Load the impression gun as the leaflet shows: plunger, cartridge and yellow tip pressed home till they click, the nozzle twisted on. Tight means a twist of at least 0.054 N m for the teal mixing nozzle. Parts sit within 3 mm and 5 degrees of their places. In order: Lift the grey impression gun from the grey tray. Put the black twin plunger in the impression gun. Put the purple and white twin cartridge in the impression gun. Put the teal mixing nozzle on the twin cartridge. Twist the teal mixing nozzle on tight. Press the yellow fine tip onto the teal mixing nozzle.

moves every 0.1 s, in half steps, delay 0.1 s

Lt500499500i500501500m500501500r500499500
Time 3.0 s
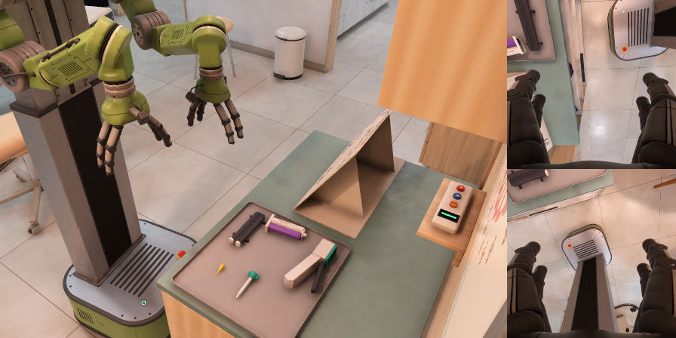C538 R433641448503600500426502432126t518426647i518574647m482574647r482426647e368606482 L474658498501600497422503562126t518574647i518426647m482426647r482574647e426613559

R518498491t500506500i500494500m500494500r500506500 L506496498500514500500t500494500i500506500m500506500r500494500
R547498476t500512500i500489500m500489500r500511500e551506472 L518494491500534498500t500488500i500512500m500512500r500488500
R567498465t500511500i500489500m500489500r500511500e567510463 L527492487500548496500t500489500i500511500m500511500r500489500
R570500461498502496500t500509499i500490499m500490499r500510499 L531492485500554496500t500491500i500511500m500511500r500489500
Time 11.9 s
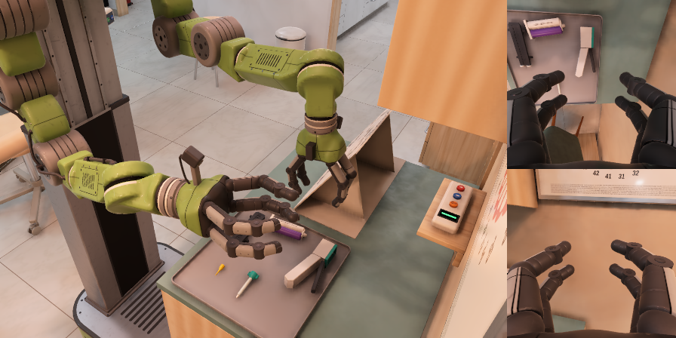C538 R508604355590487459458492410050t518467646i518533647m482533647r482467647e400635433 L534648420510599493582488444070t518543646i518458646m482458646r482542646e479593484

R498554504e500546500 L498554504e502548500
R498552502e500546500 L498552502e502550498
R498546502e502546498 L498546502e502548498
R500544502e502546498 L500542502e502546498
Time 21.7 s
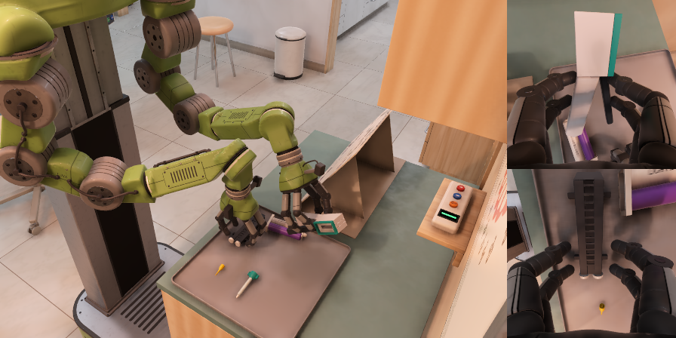C538 R492706447504600507583500444050t518467646i518533647m482533647r482467647e414660442 L535681432535579450426491433034t518525646i518475646m482467646r482533646e458655513

hold
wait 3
R496498500
hold
hold
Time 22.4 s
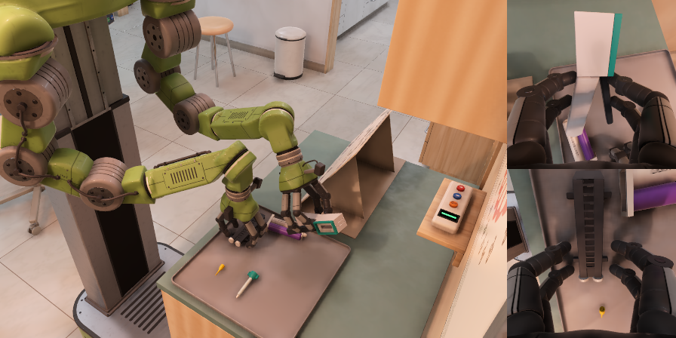C538 R492707447505600507583500444050t518467646i518533647m482533647r482467647e414660442 L535681432535579450426491433034t518525646i518475646m482467646r482533646e458655513

hold
Rt500505500i500495500m500495500r500505500
hold
Rt500505500i500495500m500495500r500505500
Rt500505500i500495500m500495500r500505500
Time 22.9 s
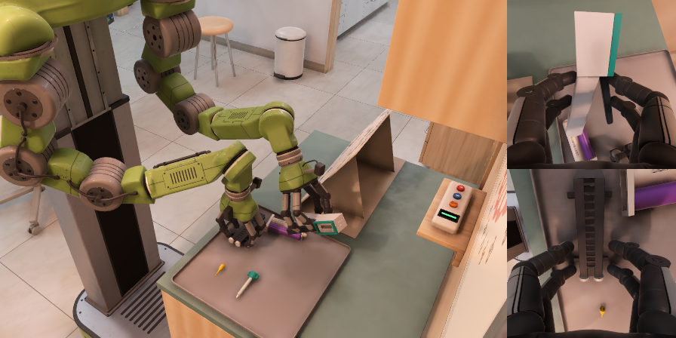C538 R492707447505600507583500444042t518471646i518529647m482529647r482471647e413660442 L535681432535579450426491433034t518525646i518475646m482467646r482533646e458655513

Rt500505500i500495500m500495500r500505500
Rt500505500i500495500m500495500r500505500
Rt500504500i500495500m500495500r500505500
Rt500505500i500495500m500495500r500505500
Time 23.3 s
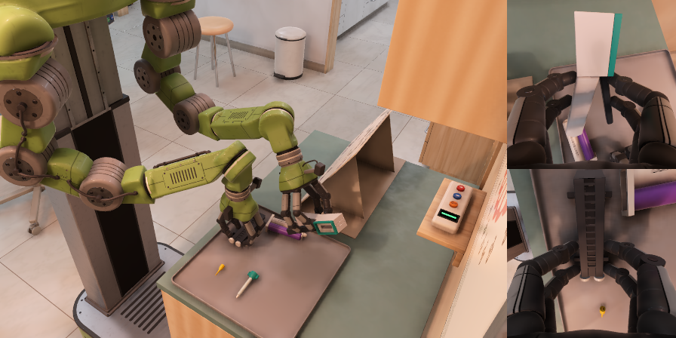C538 R492707447505600507583500444031t518477646i518524647m482524647r482476647e413660442 L535681432535579450426491433034t518525646i518475646m482467646r482533646e458655513

Rt500501500i500499500m500499500r500501500
Rt500511496i500483494m500483494r500517494
Rt500522490i500468485m500468485r500532485
Rt500530485i500458476m500459476r500541476
R498484500r500540477
R498460500t500528486m500460478
R499446486498502496500i500460477r500539478
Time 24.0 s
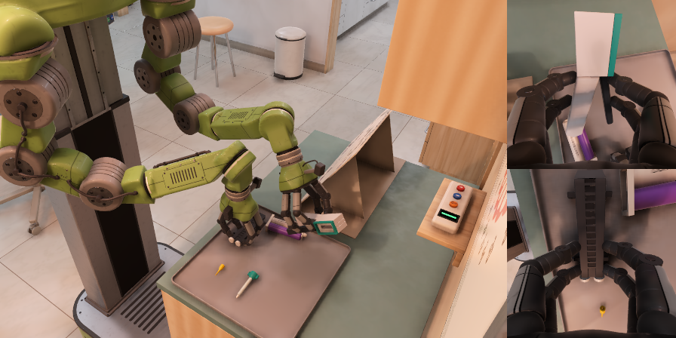C538 R492706447505600507583500444025t518480646i518521646m482521646r482480646e414660442 L535681432535579450426491433034t518525646i518475646m482467646r482533646e458655513

R500448460494504492500
R503454432490504488500
R504458412483506485500
R506462400481508481500
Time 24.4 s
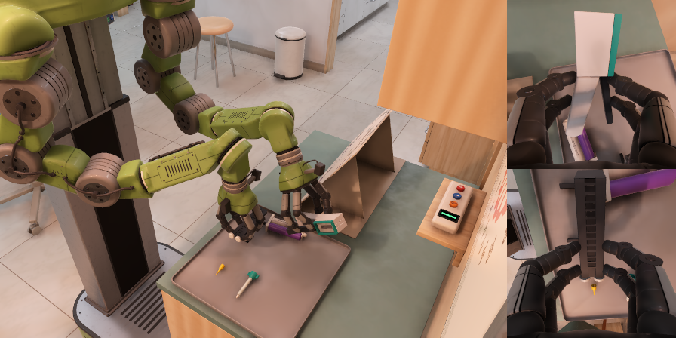C538 R493695439510599503581493442025t518480646i518521646m482521646r482480646e413656440 L535681432535579450426491433034t518525646i518475646m482467646r482533646e458655513

R508464398481508479500
R516462405479508479500
R526458413477508477500
R541456424477508475500
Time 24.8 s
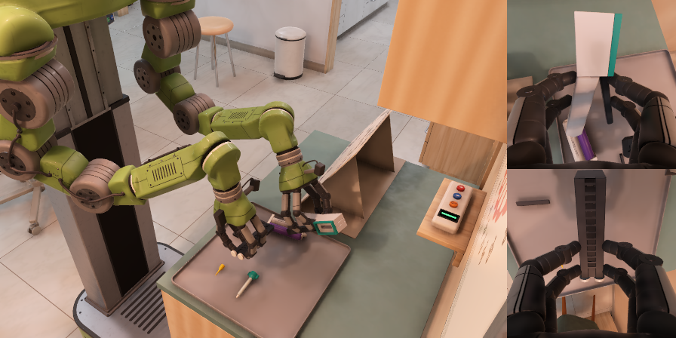C538 R495688418524597489576475440025t518480646i518521646m482521646r482480646e411659438 L535681432535579450426491433034t518525646i518475646m482467646r482533646e458655513

R553454436477510473500
R564452447475510473500
R570452455475510471500
R567460475479506475500
